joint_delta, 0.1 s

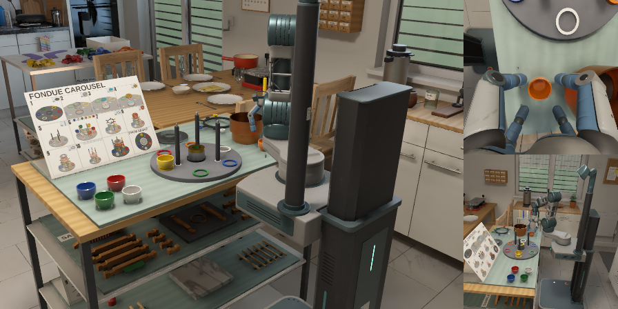R joints 21 30 -17 145 -16 54 8, 384 -169 93, 9 14 -99, 69 -72 -4, 77, tips 0 -48 157, 48 0 158, 0 48 157, -48 0 157. Torso joints 588. Base. Camera -762 990 673, 70 -60 -39, -65 -76 1

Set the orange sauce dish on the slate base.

R496496509508512479496501t500500500i500500500m500500500r500500500 B500500500
